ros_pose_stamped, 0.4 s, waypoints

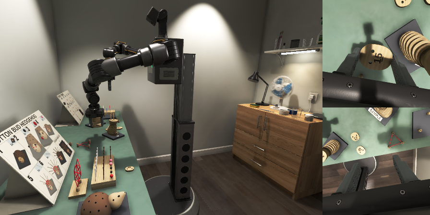R 440 -279 322, 1 0 -100, 14 -99 0, 66. L 513 -16 98, -2 -24 -97, -99 12 -1, 63. Base. Camera 297 1176 480, -20 -96 -22, -98 20 2
right_pose: {position: {x: 0.4399, y: -0.2790, z: 0.3224}, orientation: {x: 0.997, y: 0.071, z: 0.007, w: 0.001}}
right_gripper: {position: 0.0659}
left_pose: {position: {x: 0.5133, y: -0.0162, z: 0.0982}, orientation: {x: 0.658, y: -0.743, z: 0.084, w: 0.087}}
left_gripper: {position: 0.0629}
base: {forward: 0.0000, left: 0.0000, turn_left: 0.000}

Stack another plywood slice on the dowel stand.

right_pose: {position: {x: 0.4400, y: -0.2793, z: 0.3224}, orientation: {x: 0.997, y: 0.071, z: 0.007, w: 0.001}}
left_pose: {position: {x: 0.4617, y: 0.0029, z: 0.1713}, orientation: {x: 0.422, y: -0.898, z: 0.051, w: 0.110}}
left_gripper: {position: 0.0529}
